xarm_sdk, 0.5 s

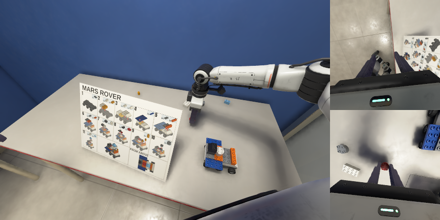R 519 -269 46, 0 0 -100, -84 54 0, 30. L 360 329 308, 0 0 -100, 87 -50 0, 70. Base. Head -15 47. Camera 147 -21 563, 66 -18 -73, -26 -97 0
right.set_servo_cartesian([518.6, -268.9, 46.0, 179.9, 0.0, -123.0])
right.set_gripper_position(202)
left.set_servo_cartesian([360.4, 329.5, 307.9, 180.0, 0.1, 60.1])
left.set_gripper_position(464)
base.move(0.0, 0.0, 0.0)
head.move(-15.0, 47.0)

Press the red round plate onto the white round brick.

right.set_servo_cartesian([447.3, -276.1, 120.2, 179.9, 0.2, -121.7])
right.set_gripper_position(0)
left.set_servo_cartesian([360.2, 329.5, 308.0, 180.0, 0.1, 60.1])
head.move(-14.9, 47.0)
